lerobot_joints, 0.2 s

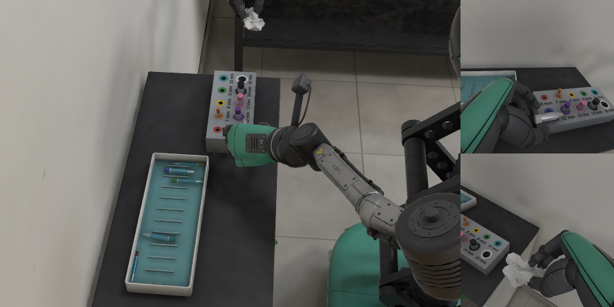R joints 103 74 -114 108 -85 32 -157, 499 -239 120, -7 36 -93, 97 23 1, 8, tips 11 29 125, 24 53 126, 5 51 128, -10 43 56, -22 42 51. L joints 84 61 -112 121 9 -28 133, 463 68 72, 9 -70 -71, -99 -13 0, 19, tips 15 -23 124, 15 -70 125, 6 -43 75, -10 -41 66, -21 -39 60. Torso joints 306. Base. Camera 385 897 960, 9 -65 -75, -99 -13 0
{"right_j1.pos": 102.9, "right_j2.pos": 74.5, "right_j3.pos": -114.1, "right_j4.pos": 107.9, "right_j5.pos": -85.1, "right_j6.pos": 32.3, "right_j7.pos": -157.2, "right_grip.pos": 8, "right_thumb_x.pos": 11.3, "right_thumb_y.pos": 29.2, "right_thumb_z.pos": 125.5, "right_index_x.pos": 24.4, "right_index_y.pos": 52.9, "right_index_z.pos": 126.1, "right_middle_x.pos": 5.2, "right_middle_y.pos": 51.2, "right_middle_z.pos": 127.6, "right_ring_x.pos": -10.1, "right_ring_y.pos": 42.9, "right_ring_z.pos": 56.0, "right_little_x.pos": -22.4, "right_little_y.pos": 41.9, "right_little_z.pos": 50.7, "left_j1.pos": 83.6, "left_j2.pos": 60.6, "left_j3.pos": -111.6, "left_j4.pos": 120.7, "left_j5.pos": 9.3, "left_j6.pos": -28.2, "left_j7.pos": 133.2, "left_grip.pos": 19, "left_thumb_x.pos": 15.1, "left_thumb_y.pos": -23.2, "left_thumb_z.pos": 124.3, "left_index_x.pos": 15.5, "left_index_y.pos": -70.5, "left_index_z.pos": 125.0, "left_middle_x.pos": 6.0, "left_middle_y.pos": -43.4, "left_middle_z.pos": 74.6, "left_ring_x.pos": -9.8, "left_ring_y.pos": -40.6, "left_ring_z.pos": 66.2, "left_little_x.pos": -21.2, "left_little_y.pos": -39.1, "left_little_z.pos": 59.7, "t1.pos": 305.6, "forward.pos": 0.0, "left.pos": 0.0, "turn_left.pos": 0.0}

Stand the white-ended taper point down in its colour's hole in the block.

{"right_j1.pos": 102.9, "right_j2.pos": 74.5, "right_j3.pos": -114.1, "right_j4.pos": 107.9, "right_j5.pos": -85.2, "right_j6.pos": 32.3, "right_j7.pos": -157.1, "right_grip.pos": 0, "right_thumb_x.pos": 16.0, "right_thumb_y.pos": 49.4, "right_thumb_z.pos": 120.1, "right_index_x.pos": 22.1, "right_index_y.pos": 44.7, "right_index_z.pos": 122.9, "right_middle_x.pos": 5.0, "right_middle_y.pos": 40.4, "right_middle_z.pos": 121.8, "right_ring_x.pos": -10.2, "right_ring_y.pos": 43.1, "right_ring_z.pos": 55.3, "right_little_x.pos": -22.1, "right_little_y.pos": 41.9, "right_little_z.pos": 50.6, "left_j1.pos": 82.8, "left_j2.pos": 60.4, "left_j3.pos": -111.3, "left_j4.pos": 119.6, "left_j5.pos": 8.6, "left_j6.pos": -27.4, "left_j7.pos": 133.4, "left_grip.pos": 20, "left_thumb_x.pos": 15.2, "left_thumb_y.pos": -22.9, "left_thumb_z.pos": 124.4, "left_index_x.pos": 15.3, "left_index_y.pos": -70.6, "left_index_z.pos": 125.0, "left_middle_x.pos": 5.9, "left_middle_y.pos": -43.4, "left_middle_z.pos": 74.7, "left_ring_x.pos": -10.6, "left_ring_y.pos": -40.2, "left_ring_z.pos": 65.8, "left_little_x.pos": -20.7, "left_little_y.pos": -39.1, "left_little_z.pos": 60.2, "t1.pos": 305.6, "forward.pos": 0.1, "left.pos": 0.0, "turn_left.pos": 0.0}
